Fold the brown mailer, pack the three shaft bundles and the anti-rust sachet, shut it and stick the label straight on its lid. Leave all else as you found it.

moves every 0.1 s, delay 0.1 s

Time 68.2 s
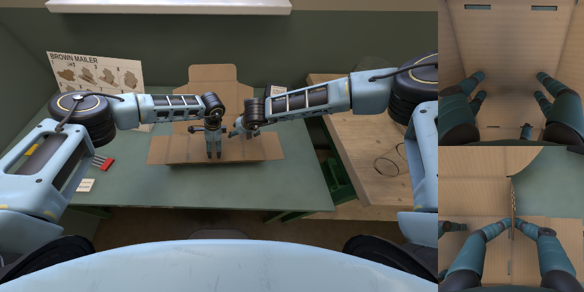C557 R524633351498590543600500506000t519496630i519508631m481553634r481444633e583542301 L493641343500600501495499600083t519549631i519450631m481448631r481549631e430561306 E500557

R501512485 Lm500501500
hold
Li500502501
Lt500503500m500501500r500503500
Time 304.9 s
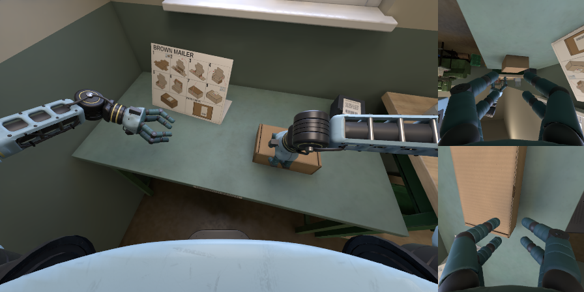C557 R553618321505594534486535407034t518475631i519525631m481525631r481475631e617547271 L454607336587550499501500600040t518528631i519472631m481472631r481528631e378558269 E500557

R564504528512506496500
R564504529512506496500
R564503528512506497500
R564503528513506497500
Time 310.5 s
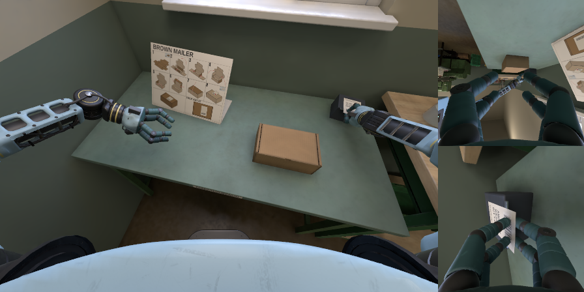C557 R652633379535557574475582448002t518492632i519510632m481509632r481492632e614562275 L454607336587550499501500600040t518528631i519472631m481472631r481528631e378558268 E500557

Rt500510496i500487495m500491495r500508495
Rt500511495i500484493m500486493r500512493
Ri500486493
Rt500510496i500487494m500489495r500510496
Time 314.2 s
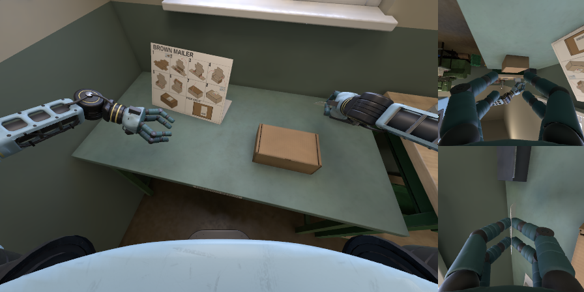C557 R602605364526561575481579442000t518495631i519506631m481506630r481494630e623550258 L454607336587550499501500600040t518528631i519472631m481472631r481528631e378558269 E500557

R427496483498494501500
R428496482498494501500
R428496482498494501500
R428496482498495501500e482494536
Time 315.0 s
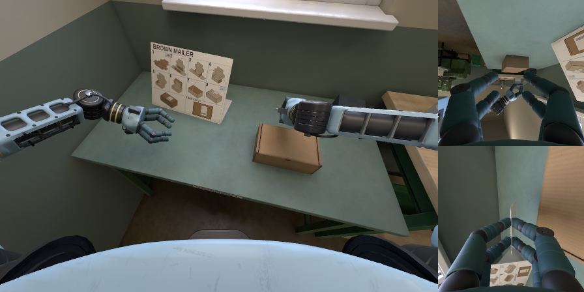C557 R555602353516565575486576437000t518495631i519506631m481506630r481494630e612546279 L454606336587550499501500600040t518528631i519472631m481472631r481528631e378558268 E500557

R428496482498494500500
R429496482498494500500e453496543
R429496482498495500500e448497541
R429495482498495501500e445496537
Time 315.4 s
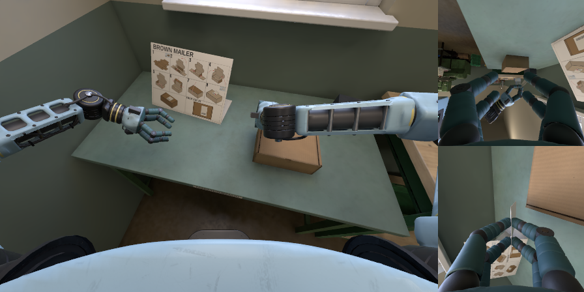C557 R532602348512567574491575434000t518495631i519506631m481506630r481494630e598546293 L454607336587550499501500600040t518528631i519472631m481472631r481528631e378558268 E500557

R429496481498495501500
R428496481498494501500
R429496481498494501500
R429495482498494501500
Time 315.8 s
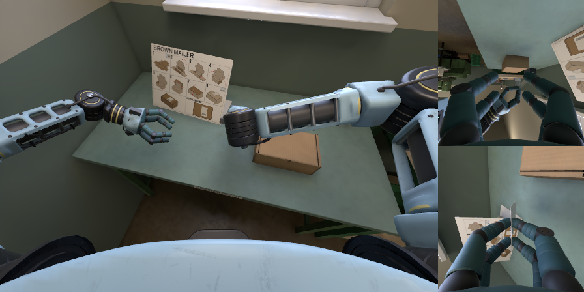C557 R509601342507568573494573432000t518495631i519506631m481506630r481494630e579547303 L454608336587550499501500600040t518528631i519472631m481472631r481528631e379558269 E500557

R429495482498494501500e438503513
R430496482498494501500e437501508
R430496481498494501500
R442496484
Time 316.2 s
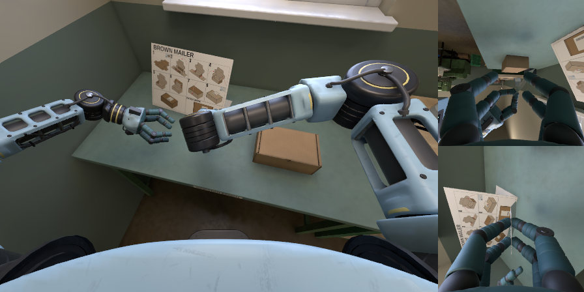C557 R486600337503570571498571430000t518495631i519506631m481506630r481494630e559547306 L454607336587550499501500600040t518528631i519472631m481472631r481528631e379558268 E500557

R463497489499497501500
hold
hold
hold
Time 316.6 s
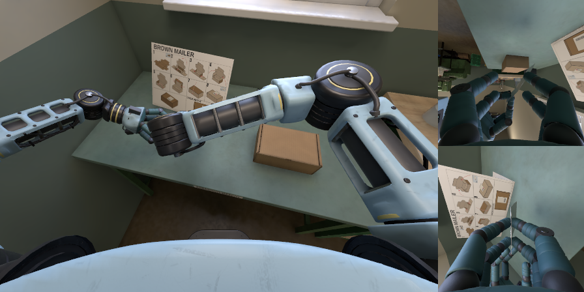C557 R476599334501571570499570429000t518495631i519506631m481506630r481494630e551547306 L454607336587550499501500600040t518528631i519472631m481472631r481528631e379558269 E500557

hold
hold
hold
hold
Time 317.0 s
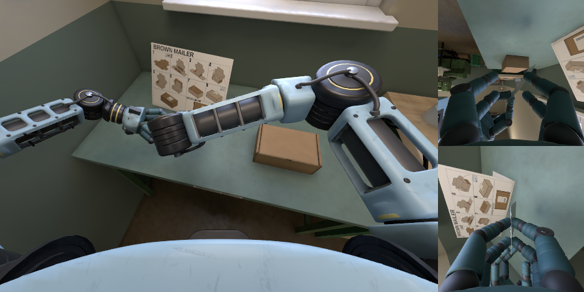C557 R476599334501571570499570429000t518495631i519506631m481506630r481494630e551547306 L454607336587550499501500600040t518528631i519472631m481472631r481528631e379558268 E500557

R502499499
hold
hold
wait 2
B501494497
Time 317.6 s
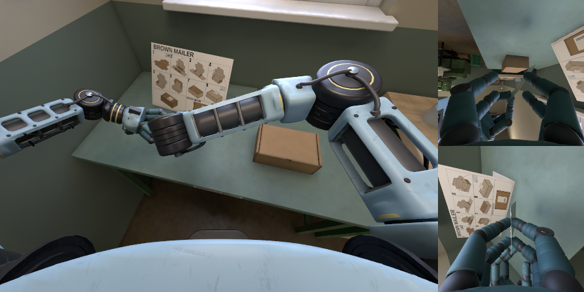C557 R476599334501571571499571429000t518495631i519506631m481506630r481494630e551547306 L454607336587550499501500600040t518528631i519472631m481472631r481528631e379558268 E500557

B503483492
B504470485
B506458479
B507448474
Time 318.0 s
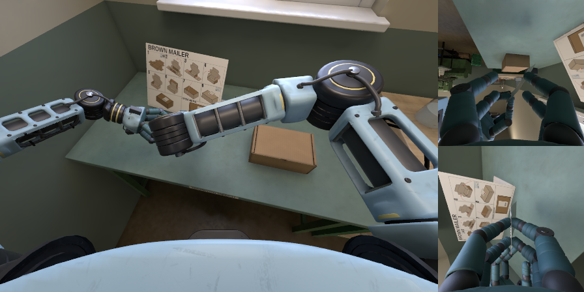C557 R478599335501571571499571429000t518495631i519506631m481506630r481494630e557547306 L456607336587550499501500600040t518528631i519472631m481472631r481528631e384558271 E500557

B508441471
B508436469
B508434468
B508434467
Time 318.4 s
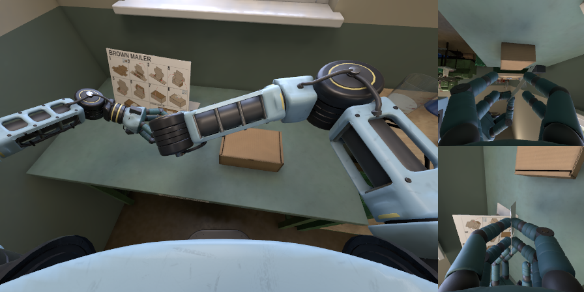C557 R477599334501571570499570429000t518495631i519506631m481506630r481494630e556547306 L455607336587550499501500600040t518528631i519472631m481472631r481528631e383558270 E500557

B508437468
B508442471
Ri500487493m500491496r500510494 B507449475
B506459480
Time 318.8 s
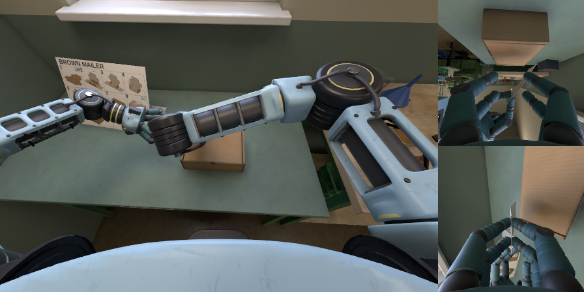C557 R476599334500571570499570429000t518495631i519506631m481506630r481494630e553547306 L454607336586550499501500600040t518528631i519472631m481472631r481528631e380558269 E500557

B504471485
B502483491
hold
hold
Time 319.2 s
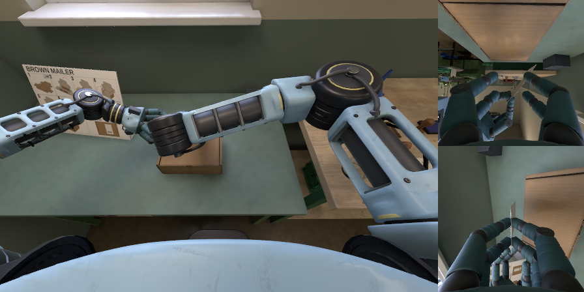C557 R476599334500571570499570429000t518495631i519506631m481506630r481494630e549547306 L454607336586550499501500600040t518528631i519472631m481472631r481528631e377558268 E500557

hold
hold
hold
hold
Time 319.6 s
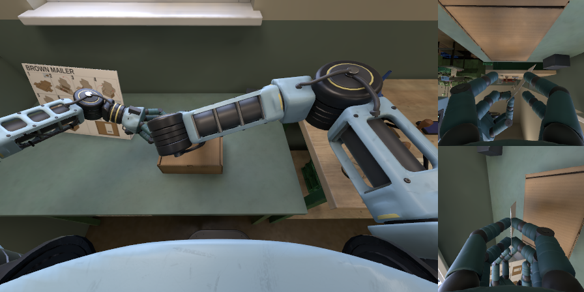C557 R476599334501571570499570429000t518495631i519506631m481506630r481494630e551547306 L454607336587550499501500600040t518528631i519472631m481472631r481528631e379558269 E500557

hold
hold
L499500500503507504500t500496500i500505500m500504500r500496500
L499500502505513508500t500495500m500505500
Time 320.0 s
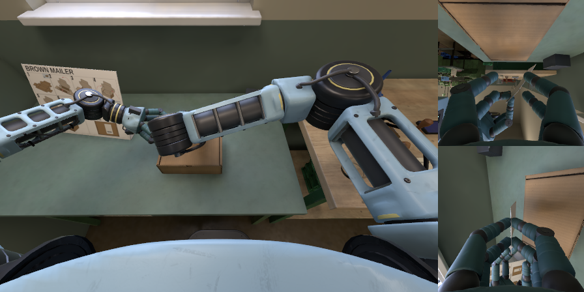C557 R476599334501571571499571429000t518495631i519506631m481506630r481494630e551547306 L454607336587550499501500600039t518527631i519472631m481472631r481528631e379558269 E500557

Rr500509496 L498500504508519511500i500505500r500496500
L498500504508521512500t500495500i500505500m500504500r500496500
L497500504509521512500t500496500i500505500m500504500r500496500
L497500503509521512500m500504500r500496500
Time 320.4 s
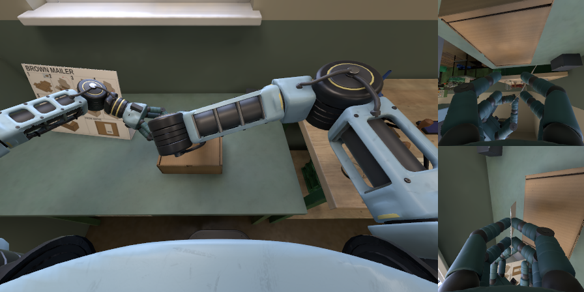C557 R476599334501571570499570429000t518495631i519506631m481506630r481494630e551547306 L453607337579560487521493597027t518521631i519478631m481478631r481523631e383557276 E500557

L497500503510521512500t500498499i500504499m500504499r500496499
L497500503510521512500t500499500i500501500m500501500r500498500
L498500503510521512500t500497499i500504499m500504499r500496499
L498500503511522511500t500495499i500509498m500508498r500492498
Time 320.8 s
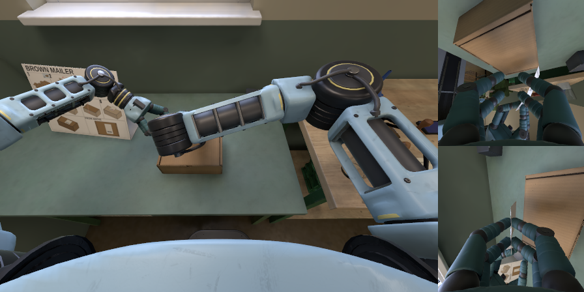C557 R476599334501571571499571429000t518495631i519506631m481506630r481494630e551547306 L452608338566571477545487589021t518519630i519482631m481481630r481519630e387555282 E500557

L498500503512522510500t500501501i500499501m500499501r500500501
L497500502512522509500i500496501m500497501r500503501
L497500502513521508500
L498500502513521507500
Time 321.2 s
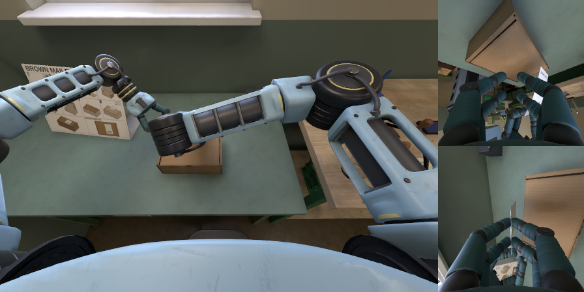C557 R476599334501571571499571429000t518495631i519506631m481506630r481494630e551547306 L450609340550582472569482571020t518519631i519482631m481482631r481518631e391553286 E500557

L498501502514521506500
L498501502514521505500
L497500502514521504500e502494502
L497500501515521503500
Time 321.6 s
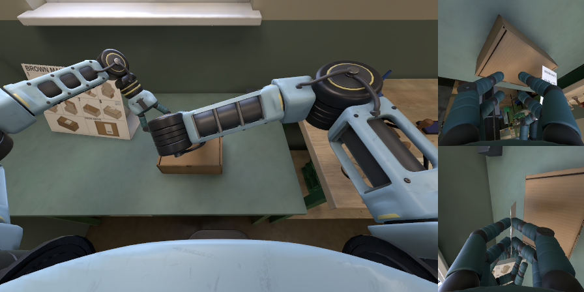C557 R476599334501571571499571429000t518495631i519506631m481506630r481494630e551547306 L449609341540588474582478552022t518519631i519481631m481481631r481519631e392552287 E500557

L497500501515521502500
L497501501515521501500
L497501502515522500500
L497501502515522500500
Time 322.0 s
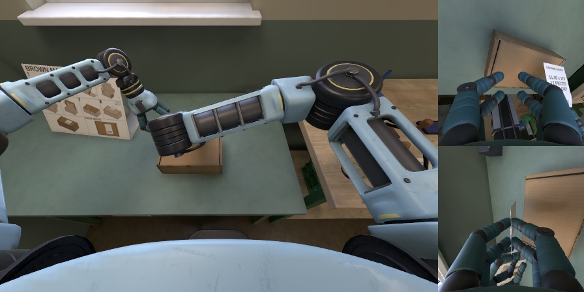C557 R476599334501571571499571429000t518495631i519506631m481506630r481494630e551547306 L447610342533593481592473527022t518519631i519481631m481481631r481519631e391551286 E500557

L496501502515521499500
L496501501515521497500
L496501501514521496500
L496501501514521495500
